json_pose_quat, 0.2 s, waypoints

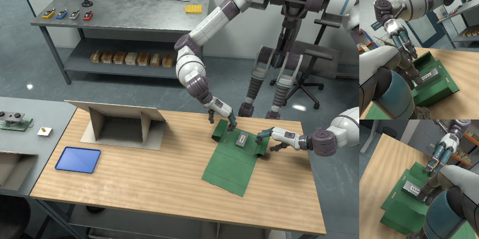R 630 -128 87, 0 6 -100, -1 100 6, 72, tips 21 12 153, 30 104 155, 6 104 154. L 630 106 57, 1 -41 -91, -1 91 -41, 49, tips 21 -23 153, 30 -93 154, 6 -93 154. Base. Camera 1416 73 1042, -57 -32 -76, -46 89 -3
{"right": {"position": [0.630, -0.128, 0.087], "rotation": [0.001, -0.003, 1.000, 0.028], "gripper": 0.072, "thumb": [0.021, 0.012, 0.153], "index": [0.030, 0.104, 0.155], "middle": [0.006, 0.104, 0.154]}, "left": {"position": [0.630, 0.106, 0.057], "rotation": [0.002, -0.004, 0.978, -0.207], "gripper": 0.049, "thumb": [0.021, -0.023, 0.153], "index": [0.030, -0.093, 0.154], "middle": [0.006, -0.093, 0.154]}, "base": [0.000, 0.000, 0.000]}

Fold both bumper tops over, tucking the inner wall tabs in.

{"right": {"position": [0.630, -0.143, 0.086], "rotation": [0.001, -0.003, 0.993, 0.120], "gripper": 0.077, "thumb": [0.021, 0.010, 0.153], "index": [0.030, 0.107, 0.155], "middle": [0.006, 0.107, 0.154]}, "left": {"position": [0.630, 0.106, 0.056]}}
